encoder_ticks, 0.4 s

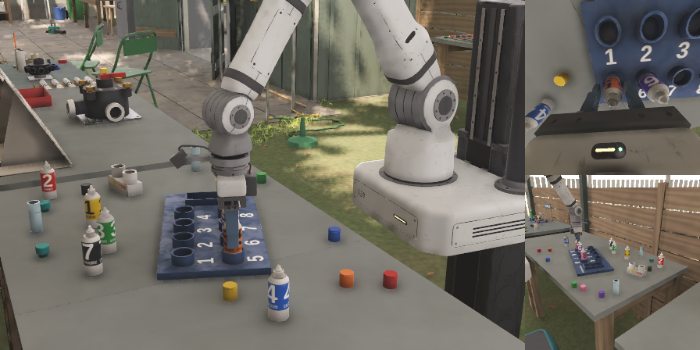R joints -14 30 115 0 35 29, 520 114 903, -1 0 -100, -26 -97 0, 44. Torso joints 515. Base. Camera 857 1158 1383, -34 -89 -32, -93 36 -1
1889,2395,3359,2046,2442,2381,44,515,0,0,2048

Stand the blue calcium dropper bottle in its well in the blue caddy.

1889,2374,3356,2046,2467,2381,44,515,0,0,2048
